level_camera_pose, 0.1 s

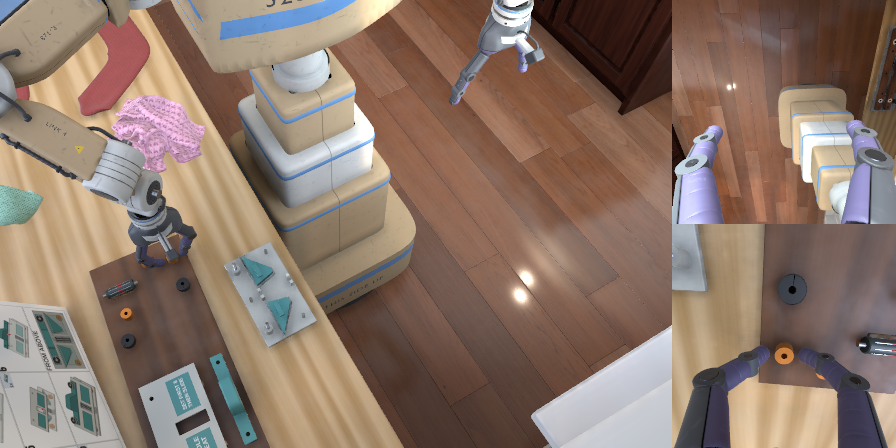R -325 1034 534, 0 100 0, -86 0 -51, 30, tips 0 -23 146, 0 23 147. L 263 807 760, 0 100 0, -87 0 -50, 126, tips 0 75 146, 0 -74 147. Base. Camera 1778, -1 86 50, 100 1 0
R419758384500600500414500449030t500500500i500500500 L566702440500600500413500450126t500500500i500500500 B500500500

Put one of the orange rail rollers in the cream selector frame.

R419758383500600500414500449019t500506500i500495500
